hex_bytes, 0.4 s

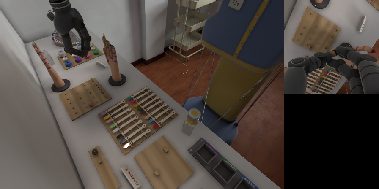R -277 342 557, -1 100 9, 42 -8 90, 0, tips 0 -11 174, 15 18 178, -15 -2 173. Base. Camera 1365, -4 75 66, 100 5 0

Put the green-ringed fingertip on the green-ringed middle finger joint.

7429DE6FE7967C0B9AFFF8007F280D8007FF7F3800800800800800800
